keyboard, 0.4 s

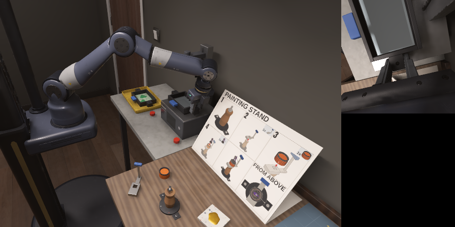R 123 557 898, -14 96 23, 87 0 50, 28. Base. Camera 699, 1 54 84, 100 -2 0

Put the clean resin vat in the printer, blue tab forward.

> f13 x10
